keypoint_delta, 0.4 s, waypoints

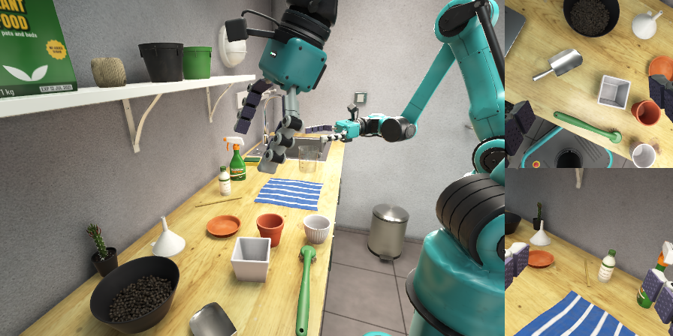R 206 229 875, -98 7 -21, -21 -1 98, 116. L -8 115 368, -43 90 7, -30 -22 93, 116. Camera 470, -2 37 93, 100 5 0

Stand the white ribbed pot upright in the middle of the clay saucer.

R501589499499500501499500501 L500589500
